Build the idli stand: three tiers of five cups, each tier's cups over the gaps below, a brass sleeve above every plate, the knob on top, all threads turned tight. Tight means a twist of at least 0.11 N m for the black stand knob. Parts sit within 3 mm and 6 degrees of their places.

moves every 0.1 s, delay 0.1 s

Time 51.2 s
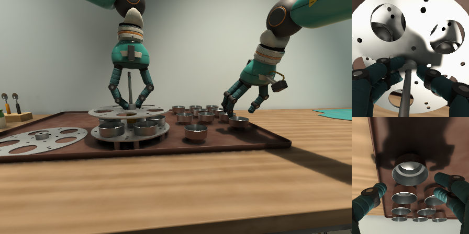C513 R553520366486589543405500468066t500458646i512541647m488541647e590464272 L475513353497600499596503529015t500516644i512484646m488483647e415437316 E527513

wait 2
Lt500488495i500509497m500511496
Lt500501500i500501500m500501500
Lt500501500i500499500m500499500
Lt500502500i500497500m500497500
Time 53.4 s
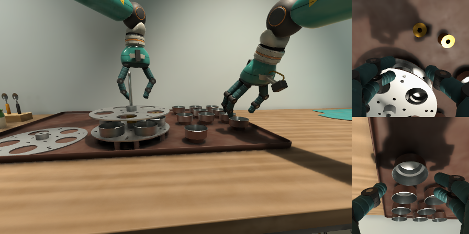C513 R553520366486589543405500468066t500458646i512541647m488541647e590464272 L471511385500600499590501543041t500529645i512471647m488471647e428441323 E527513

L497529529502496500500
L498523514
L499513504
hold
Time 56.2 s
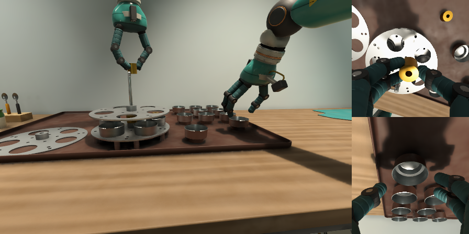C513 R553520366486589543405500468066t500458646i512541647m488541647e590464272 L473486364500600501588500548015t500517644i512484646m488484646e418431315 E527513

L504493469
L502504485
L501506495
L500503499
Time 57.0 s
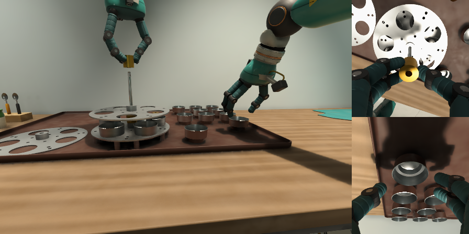C513 R553520366486589543405500468066t500458646i512541647m488541647e590464272 L475484353500600500588500548015t500517644i512484646m488484646e413431312 E527513

R500504500 L500507502
R500504500 L500509500
R500504500 L500510499
R501504500 L500512500
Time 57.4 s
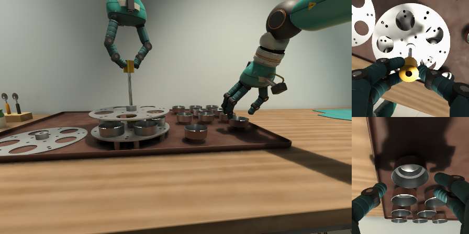C513 R553521366486589543405500468066t500458646i512541647m488541647e590465272 L475488353499600498588502548015t500517644i512484646m488484646e413432313 E527513

R501504500 L500517500
R500505500 L500522500
R500505500 L500524500
R500505500 L500524500
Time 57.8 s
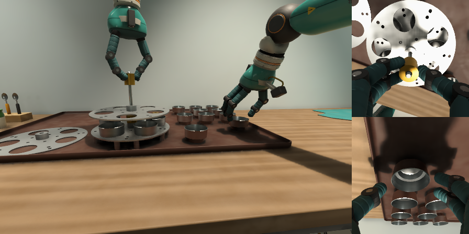C513 R553523366486589543405500468066t500458646i512541647m488541647e590466272 L475496353499600498588502548015t500517644i512484646m488484646e413434313 E527513

R500504500 L500524500
R500504500 L500523500
R500505500 L500517500
R500505500 L500509500
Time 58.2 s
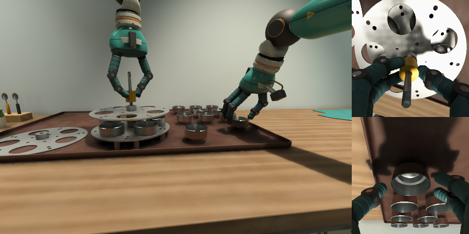C513 R553525366486589543405500468066t500458646i512541647m488541647e590467272 L475506353499600498588502548015t500517644i512484646m488484646e413437315 E527513

L500504500
hold
hold
R500501500t500508500i500492500m500492500 Lt500491497i500506498m500507498
R500502500t500512500i500488500m500488500 Lt500499500i500501500m500501500
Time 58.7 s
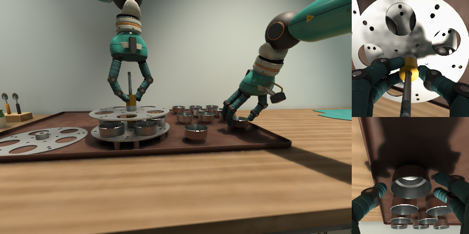C513 R553526366486589543405500468064t500459646i512540647m488540647e590468272 L475508353499600498588502548015t500517644i512484646m488484646e413437315 E527513

Rt500512500i500488500m500488500 Lt500502500i500499500m500499500
Rt500503499i500498499m500498499 Lt500503500i500497500m500497500
Rt500505498i500498499m500496499 Lt500503500i500496500m500496500
Rt500510497i500495498m500493498 L500500500t500508500i500491500m500491500
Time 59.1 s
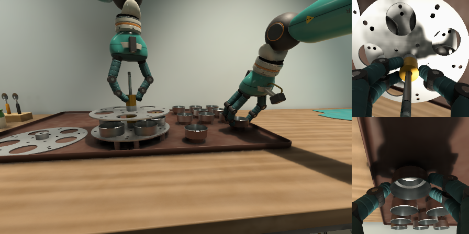C513 R553527366486589543405500468051t500465646i512533647m488534647e590468272 L475508353499600498588502548020t500519645i512482646m488482646e413437315 E527513

Ri500494499 Lt500516500i500483500m500483500
R500498499t500511498i500492499m500490498 L500498501t500520500i500480500m500480500
R498490497 L499489503499499500500
R494480494i500492499 L498480509499498499500i500491500
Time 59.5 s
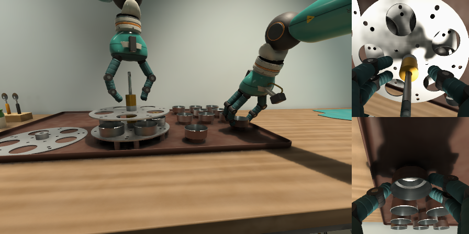C513 R553526365486589543405500468049t500467645i512532646m488533646e590468272 L475507353499600498588502548054t500536645i512465646m488465647e413437315 E527513

R482476484500499501500 L494480526498494498500
R469478473500498501500 L490486544496489498500
R462481470500497500500 L491495553495486497500
R460484470499497500500 L495501553496484496500e532505517
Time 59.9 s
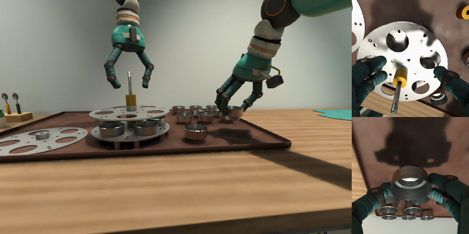C513 R543516357484589543406500466049t500467645i512532646m488533646e593461270 L472500367503600493581502558065t500541645i512460646m488460646e416437317 E527513

R458485472499497500500 L502505548496483496500
R456486474500496500500 L509507541496482495500
R454488477499496500500 L516510532497482495500
R452489480499497500500 L523512523497482495500
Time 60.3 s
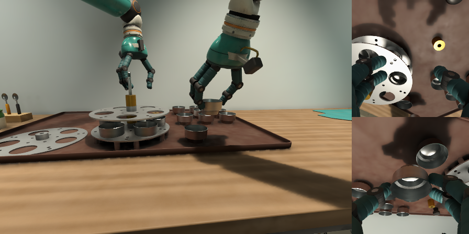C513 R525510345482589542408500461049t500467645i512532646m488533646e591455271 L474502386513598488563502577065t500541645i512459646m488460646e432442325 E527513

R450490483500497500500e472489509 L532513512497482494500
R450491485500496500500e468488509 L538515504498482494500
R449492488500496501500 L543516495498483494500
R448494491500497501500 L547518487498484494500
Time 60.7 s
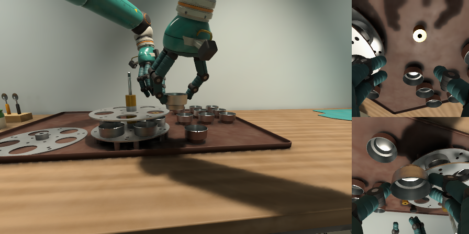C513 R502506338480589541410500456049t500467645i512532646m488533646e579450274 L489508391525596488540501591065t500541645i512459646m488460646e444448329 E527513

R448497495500497500500 L547519482499485494500
R451502498500497500500 L543520480499488495500e500497499
R467507499 L528518486500492497500
R485509500 L513514493500496498500
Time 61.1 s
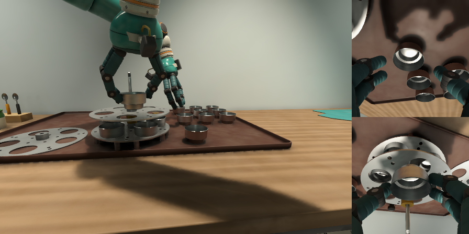C513 R481506335478589540412500453049t500467645i512532646m488533646e561450277 L509517383534594492522500598065t500541645i512459646m488459646e444449329 E527513

R496507501 L503509498
R499502500500499500500
hold
hold
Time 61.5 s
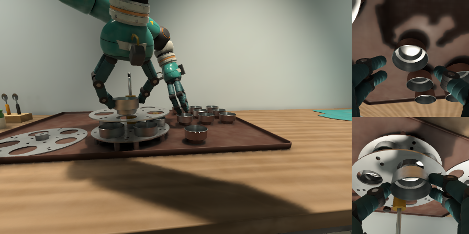C513 R478508335478589540412500452049t500467645i512532646m488533646e557451278 L510520383535593493519500598065t500541645i512459646m488459646e444450329 E527513

L500500500
R500501501499500500500 L500502500
R499503501 L500504500
R499504501499500500500 L499505499
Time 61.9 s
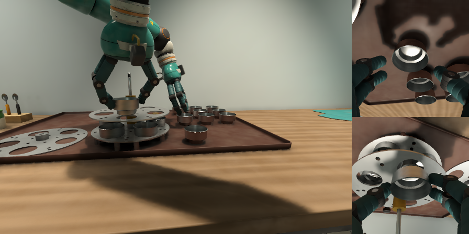C513 R478508335478589539412500452049t500467645i512532646m488533646e557452278 L510521383535593493519500598065t500541645i512459646m488459646e444450330 E527513

R500505501 L499505499
R500505500 L500506500
R500505499 L500506500
R500505499 L500505500
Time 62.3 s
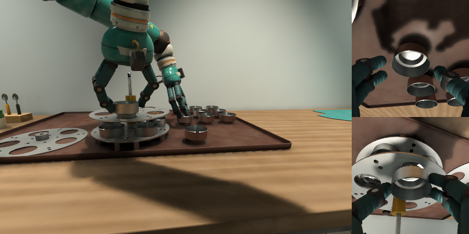C513 R478510336478590538412499452049t500467645i512532646m488533646e556453278 L510523382535593493519500598065t500541645i512459646m488459646e444451330 E527513

R500505500 L500505500
R500505500 L500506500
R500504500 L500506500
R500503500 L500504500
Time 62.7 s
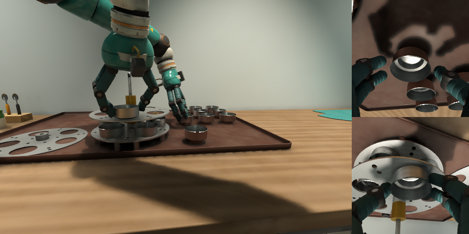C513 R478513335478590538412499452049t500467645i512532646m488533646e556454278 L510526382535593493519500598065t500541645i512459646m488459646e444452330 E527513

hold
hold
Rt500510499i500493499m500492499 L501501500t500498500i500502500m500502500
Rt500504500i500497500m500496500 Lt500490500i500510500m500510500
Rt500499500i500501500m500501500 Lt500488500i500512500m500512500
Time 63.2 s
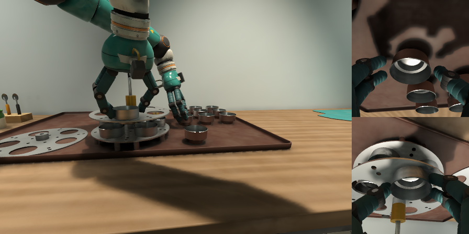C513 R478513335478590538412499452049t500467645i512532646m488533646e556455278 L510526382535593493519500598065t500541645i512460646m488460646e445453330 E527513

Rt500498500i500502500m500502500 Lt500498500i500502500m500502500
Rt500497500i500503500m500503500 Lt500497500i500502500m500502500
Rt500496500i500504500m500504500 Lt500493498i500504499m500505499
Rt500494500i500506500m500506500 Lt500490498i500507499m500507499
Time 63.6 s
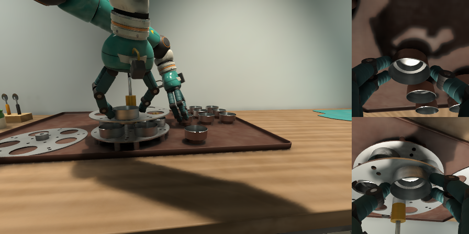C513 R478513335478590538412499452053t500465645i512534646m488535646e556455278 L510527382535593493519500598052t500535645i512466646m488465647e445453330 E527513

R500498500i500506500m500504500 L500498501t500489498i500509499m500510499
R500488500 L499489501
R503479500499500499500t500498500m500501500 L495477501
R517477496497500498500 L482469503t500489498m500509498
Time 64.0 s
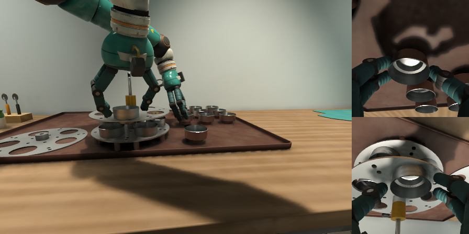C513 R478511336478590539412499452064t500459645i512540647m488540646e556453278 L510525383535593493520500598049t500533645i512468646m488467647e444452330 E527513

R532479493495500497500 L468465505
R543484492494500497500 L459468503
R547489491493500496500 L454473499
R549491490492500496500 L452478493
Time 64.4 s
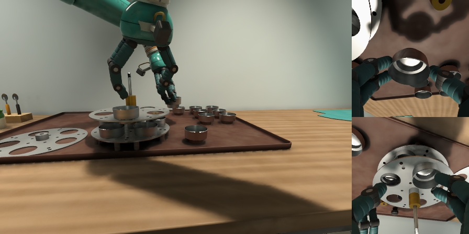C513 R491502333482593533412500452065t500458645i512541646m488540646e566448277 L498511384535593493519500598048t500533645i512468646m488467646e435446327 E527513

R548491490492500496500 L452481487
R548492490492500496500 L454486479e458489478
R549492490492500496500 L456492472e456494475
R549493491492500495500 L461502467
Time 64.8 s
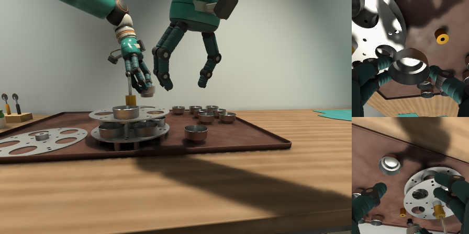C513 R513498329487597522412499452065t500458645i512541646m488540646e580446273 L477502378535593493519500598048t500533645i512468646m488467646e417441319 E527513

R548493491492500495500 L467510467
R549494491492500496500 L480515478
R550494491493500496500 L493515491
R550495491493500495500 L500509499
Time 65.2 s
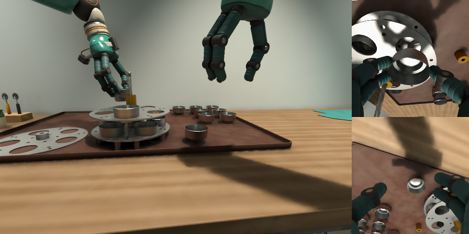C513 R535495324494599511412499452065t500458645i512541646m488540646e592444268 L463505365535593493519500598048t500533645i512468646m488467646e400443308 E527513

R546497491493500496500
R531500493495500497500 L500500500
R517504497497500498500
R506503499
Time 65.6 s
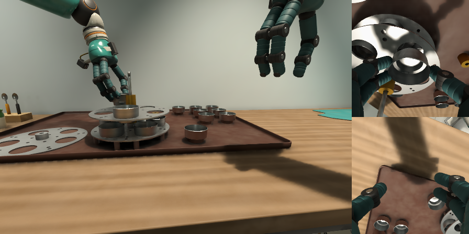C513 R554494320499600501412500452065t500458645i512541646m488540646e601444262 L463508365535593493519500598048t500533645i512468646m488467646e400444308 E527513

hold
hold
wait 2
L500501501
L499502501499500502500
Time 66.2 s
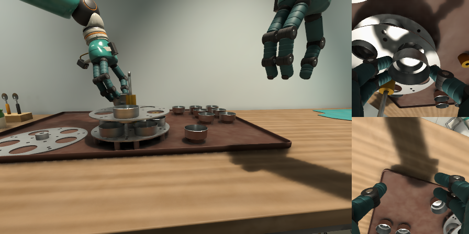C513 R555494320500600500412500452065t500458645i512541646m488540646e601444262 L463508365535593493519500598048t500533645i512468646m488467646e400444308 E527513

L499504501
L500505500
L500506500
R500500500 L500506500
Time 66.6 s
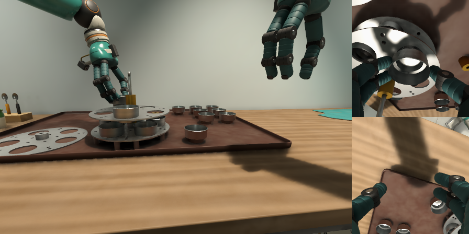C513 R555494320500600500412500452065t500458645i512541646m488540646e601444262 L462509365533594492519501598048t500533645i512468646m488467646e401444309 E527513

L500505500
L500505500
L500505500
hold
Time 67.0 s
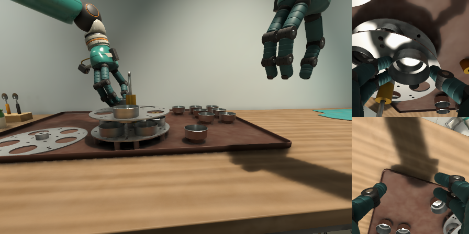C513 R555494320500600500412500452065t500458645i512541646m488540646e601444262 L462512365533594492519501598048t500533645i512468646m488467646e401444309 E527513

hold
L500500500t500490499m500508499
Lt500496499i500503499m500504499
Lt500501500i500499500m500499500
Lt500502500i500498500m500498500
Lt500503500i500497500m500497500
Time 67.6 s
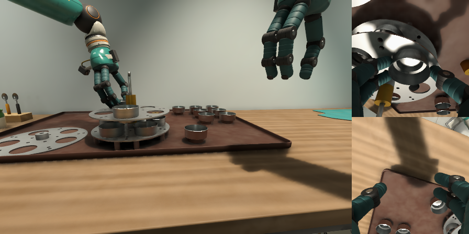C513 R555494320500600500412500452065t500458645i512541646m488540646e601444262 L462512365533594492519501598051t500535645i512467646m488466646e401444309 E527513

Lt500504500i500496500m500496500
Lt500506500i500493500m500494500
hold
hold
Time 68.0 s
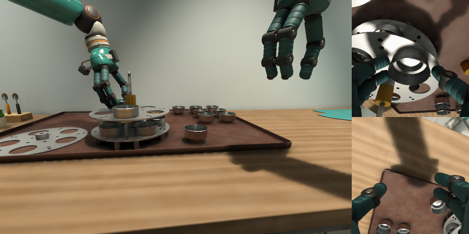C513 R555494320500600500412500452065t500458645i512541646m488540646e601444262 L462512365533594492519501598062t500540645i512461646m488461647e401444309 E527513

hold
Lt500501500
L500492500
L501481500
L510476506500496501500
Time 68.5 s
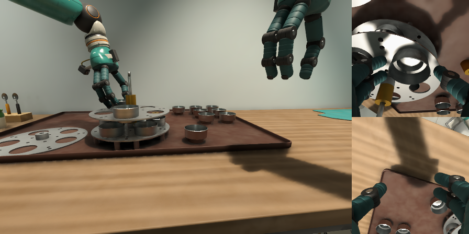C513 R555494320500600500412500452065t500458645i512541646m488540646e601444262 L462511365533594492519501598065t500542645i512460646m488460646e401444309 E527513

L523479514500490501500
L533486520501486501500e526489516
L538495522501483502500
L541500521500482502500
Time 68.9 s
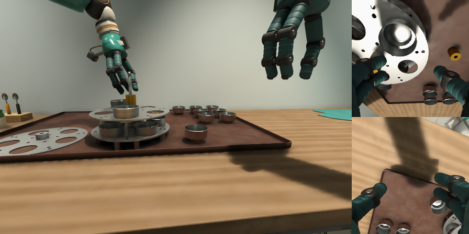C513 R555494320500600500412500452065t500458645i512541646m488540646e601444262 L471503371533594497507501600065t500542645i512460646m488459646e407441313 E527513

L542504519500482502500
L542505517501482501500
L542505515500482501500
R500500500 L542506513500482502500
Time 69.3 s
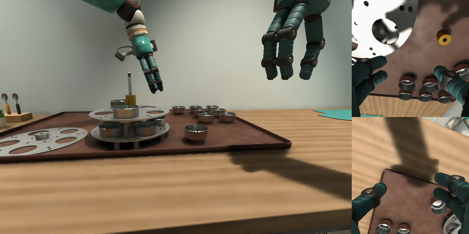C513 R555495320500600500412500452065t500458645i512541646m488540646e601444262 L489503380530595506479501598065t500542645i512460646m488459646e423439321 E527513

L543507512500482502500e543496509
L544507510500482501500e546497508
L545507508500482501500
L545508505500482501500
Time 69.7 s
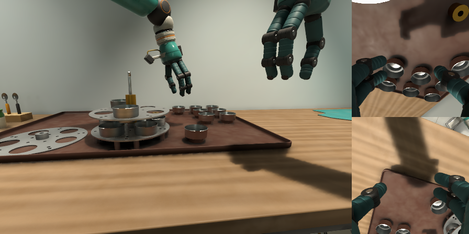C513 R555495320500600500412500452065t500458645i512541646m488540646e601444262 L509506385525596512453501588065t500542645i512460646m488459646e442437326 E527513

L545510503500483502500
L546510502500483502500
L546511501500482501500
L546514499500482501500
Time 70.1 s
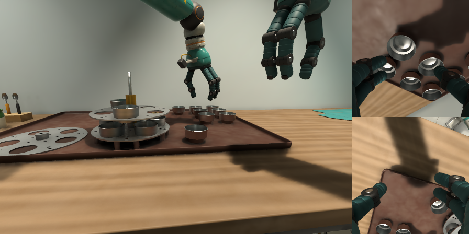C513 R555494320500600500412500452065t500458645i512541646m488540646e601444262 L529510387519597518431500573065t500542645i512460646m488459646e464441327 E527513

L546518497499483501500
L535518496499487500500
L518515498500493500500
L505508500
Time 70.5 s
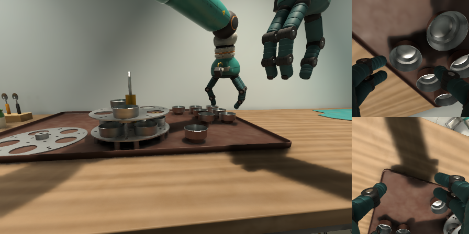C513 R555495320500600500412500452065t500458645i512541646m488540646e601444262 L547517386513597520416500554065t500542645i512460646m488459646e487452323 E527513

hold
hold
hold
L500509501t500494500i500506500m500506500
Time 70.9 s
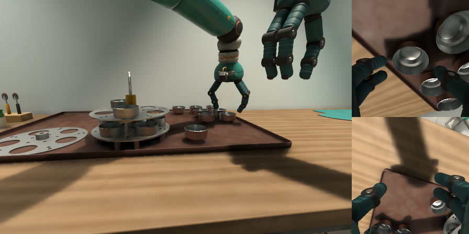C513 R555494320500600500412500452065t500458645i512541646m488540646e601444262 L549520386513597520415500552065t500542645i512460646m488459646e489454322 E527513

L500517501t500488500i500512500m500512500
L500517501t500488500i500512500m500512500
L500511500t500497500i500503500m500503500
L500506499t500495499i500503499m500503499
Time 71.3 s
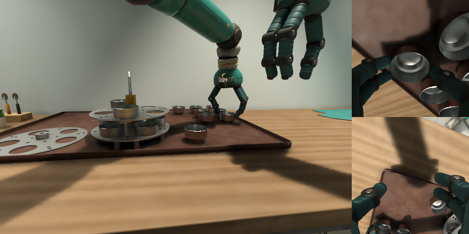C513 R555495320500600500412500452065t500458645i512541646m488540646e601444262 L548525387513597520415500552050t500534646i512467647m488467647e489457322 E527513

Lt500490498i500506499m500506499
hold
L500498500t500488498i500509499m500509499
L500488500i500510499
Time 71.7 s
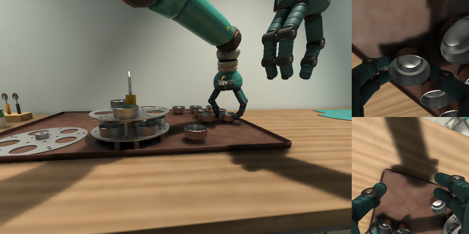C513 R555494320500600500412500452065t500458645i512541646m488540646e601444262 L548526387513597520415500552048t500533645i512467646m488468646e489457322 E527513

L497475500
L488462497500502500500i500510498
L476457494500503500500
L463462491500505500500
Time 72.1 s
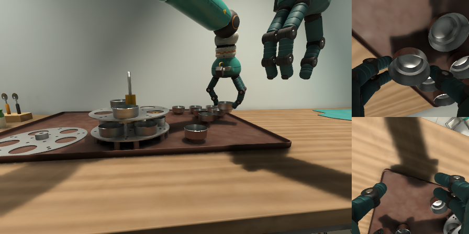C513 R555494320500600500412500452065t500458645i512541646m488540646e601444262 L545514386513597520416500554048t500533645i512468647m488468647e485450323 E527513

L454473487500507500500e446458502
L450483486499508500500
L448489484499508500500
L447495484499508500500e439489497
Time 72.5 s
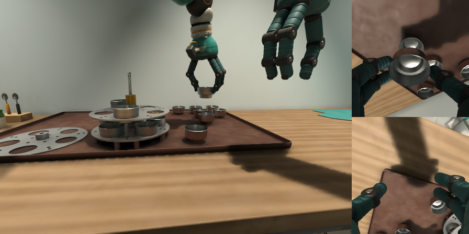C513 R555495320500600500412500452065t500458645i512541646m488540646e601444262 L525503380515597519422500562048t500533645i512468647m488468647e462432324 E527513

L447499484499508501500e440499496
L447502484499508501500
L447505484499508500500
L447507485500508500500e443514487
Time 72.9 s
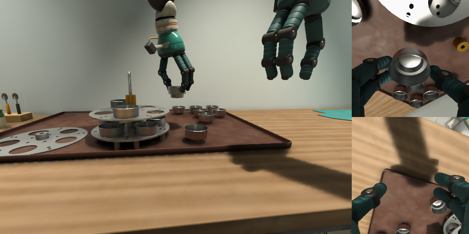C513 R555495320500600500412500452065t500458645i512541646m488540646e601444262 L501503373517597517430500571048t500533645i512468647m488468647e435430321 E527513

L450509486500508500500
L464511490499505501500
L481510495499503501500
L493506498
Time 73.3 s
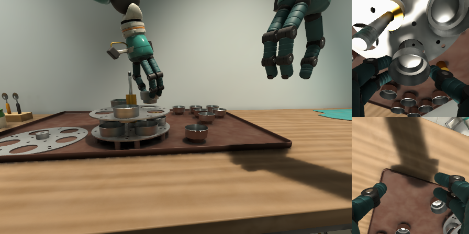C513 R555494320500600500412500452065t500458645i512541646m488540646e601444262 L483507367519597515437500578048t500533645i512468647m488468647e414435315 E527513

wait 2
L500500500
L501502500499500500500
L501504501
L501505501
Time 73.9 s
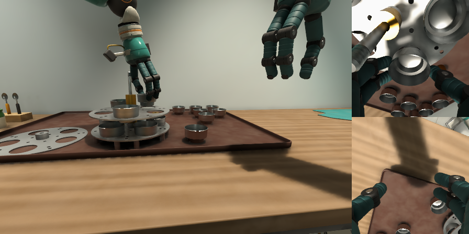C513 R555494320500600500412500452065t500458645i512541646m488540646e601444262 L482508367519597514438500578048t500533645i512468647m488468647e413436314 E527513

L501505500
L500505500
L500505500
L500505500
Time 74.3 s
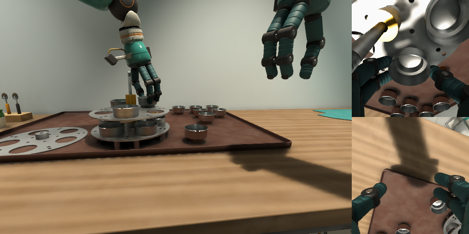C513 R555494320500600500412500452065t500458645i512541646m488540646e601444262 L482510367519597514438501578048t500533645i512468647m488468647e413436315 E527513

L500505500
hold
hold
hold
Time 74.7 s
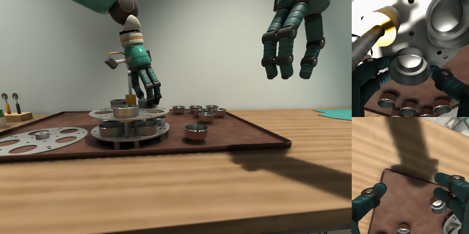C513 R555494320500600500412500452065t500458645i512541646m488540646e601444262 L482512367519597514438501578048t500533645i512468647m488468647e414437315 E527513

Lt500494499i500505499m500504499
Lt500501500i500501500m500501500
Lt500502500i500499500m500498500
Lt500503500i500497500m500497500
Lt500503500i500496500m500496500
Lt500507500i500492500m500492500
hold
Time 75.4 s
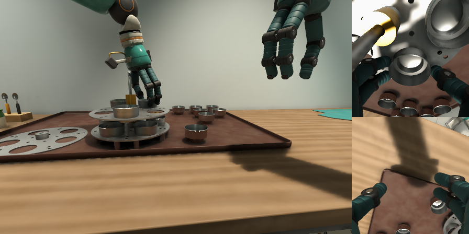C513 R555494320500600500412500452065t500458645i512541646m488540646e601444262 L482512367519597514438501578055t500537646i512465647m488465647e414437315 E527513

Lt500504500
Li500498500m500498500
hold
L500494500
L500483500
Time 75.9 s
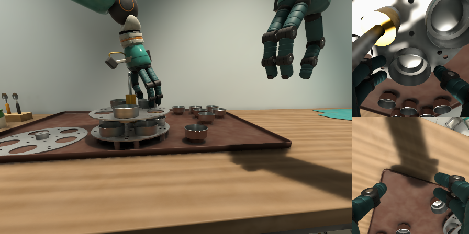C513 R555494320500600500412500452065t500458645i512541646m488540646e601444262 L482512367519597514438501578065t500542646i512459647m488459647e413437315 E527513

L509481502499496501500
L523489508499490502500
L536499512498486502500e542489515
L541507514498483502500
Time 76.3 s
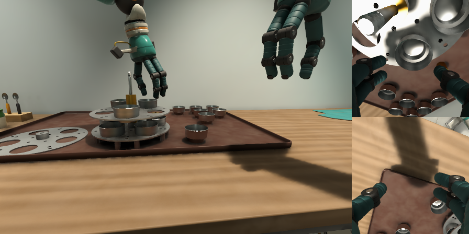C513 R555494320500600500412500452065t500458645i512541646m488540646e601444262 L487506369517598515432500574065t500542646i512459647m488459647e418434317 E527513

L543510515499482502500
L543513515498482502500
L543513515498482502500
L543514515498482502500
